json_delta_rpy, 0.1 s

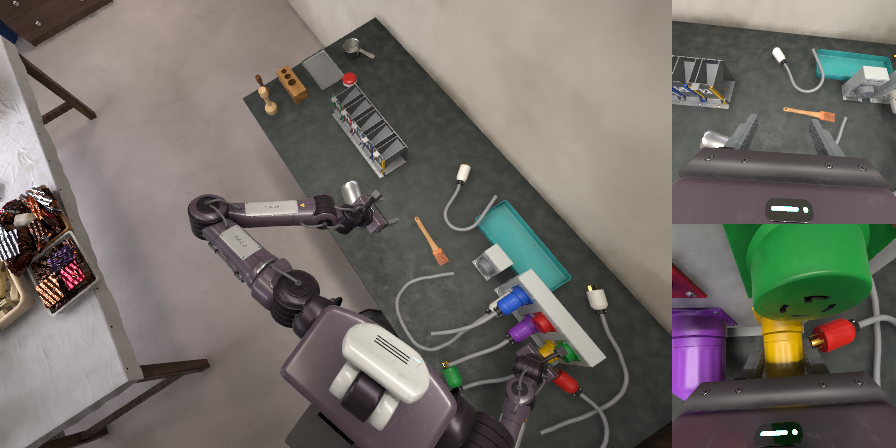R 378 -405 62, 40 -33 -85, -34 -92 19, 49. L 443 243 279, 63 -23 -75, -34 -94 0, 74. Base. Camera 124 14 1393, 16 29 -94, 61 -78 -13

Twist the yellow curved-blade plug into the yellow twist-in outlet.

{"right": {"position": {"x": 0.3, "y": 0.3, "z": -0.2}, "rotation": {"roll": 2.9, "pitch": -1.0, "yaw": 0.0}, "grip": 0.35}}
